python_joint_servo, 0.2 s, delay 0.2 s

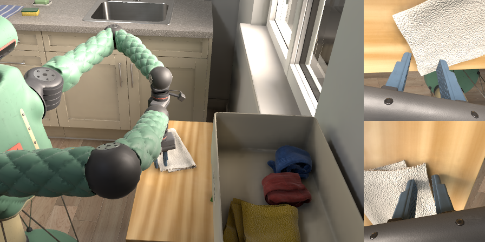R joints 108 2 -107 111 -83 67 162, 532 247 20, 6 4 -100, -83 -55 -7, 24. L joints 72 91 -69 139 95 -89 49, 462 429 61, 0 -6 -100, 2 -100 6, 40. Torso joints 462. Camera 897 -750 933, -23 79 -56, 96 29 3
right.servo_j([1.877, 0.042, -1.870, 1.937, -1.449, 1.176, 2.822])
right.gripper.move(0.024)
left.servo_j([1.252, 1.593, -1.197, 2.434, 1.653, -1.558, 0.859])
left.gripper.move(0.040)
torso.move(0.462)

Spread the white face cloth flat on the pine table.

right.servo_j([1.872, 0.039, -1.874, 1.931, -1.451, 1.175, 2.818])
right.gripper.move(0.016)
left.servo_j([1.237, 1.599, -1.193, 2.429, 1.630, -1.534, 1.097])
